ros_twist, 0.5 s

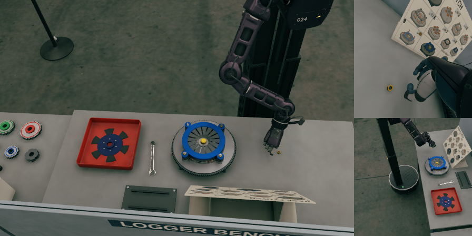R 411 -166 902, 0 0 -100, 80 -60 0, 14, tips 14 20 90, 14 59 92, 6 36 62, -8 34 55, -18 33 50. Base. Camera 1072 -592 2170, -58 3 -81, 16 98 -7

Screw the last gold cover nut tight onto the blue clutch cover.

twist: {linear: {x: -0.008, y: 0.040, z: -0.020}, angular: {x: 0.00, y: 0.00, z: 0.05}}
gripper: {position: 0.015}
thumb: {thumb_x: 0.000, thumb_y: 0.000, thumb_z: 0.000}
index: {index_x: 0.000, index_y: 0.000, index_z: 0.000}
middle: {middle_x: 0.000, middle_y: 0.000, middle_z: 0.000}
ring: {ring_x: 0.000, ring_y: 0.000, ring_z: 0.000}
little: {little_x: 0.000, little_y: 0.000, little_z: 0.000}
cmd_vel: {linear: {x: 0.000, y: 0.000}, angular: {z: 0.000}}
